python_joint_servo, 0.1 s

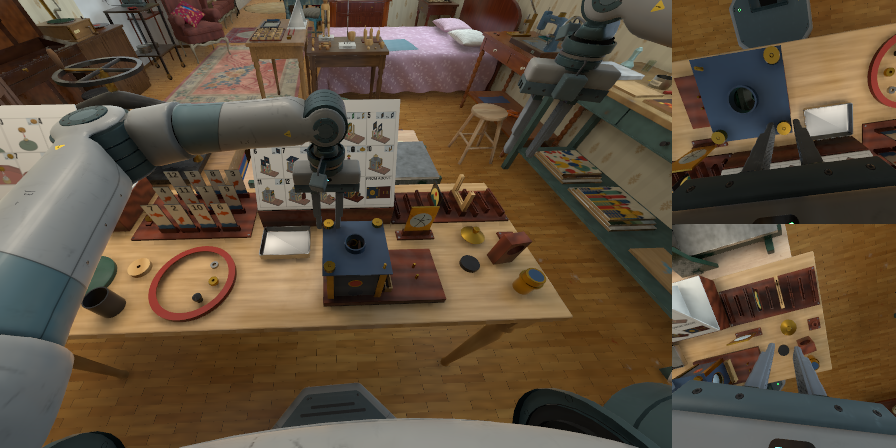R joints 120 61 -108 93 -76 98 55, 586 -461 310, 0 0 -100, -42 -91 0, 34. L joints 89 15 -86 107 -90 93 89, 521 -19 169, 0 0 -100, 5 100 0, 34. Torso joints 705. Base. Camera 133 -8 618, 65 -5 -76, -8 -100 0
right.servo_j([2.086, 1.068, -1.881, 1.620, -1.325, 1.704, 0.963])
right.gripper.move(0.034)
left.servo_j([1.560, 0.262, -1.508, 1.862, -1.571, 1.631, 1.549])
left.gripper.move(0.034)
torso.move(0.705)
base.move(0.000, 0.000, 0.000)

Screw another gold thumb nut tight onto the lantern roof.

left.servo_j([1.560, 0.261, -1.509, 1.868, -1.577, 1.634, 1.931])
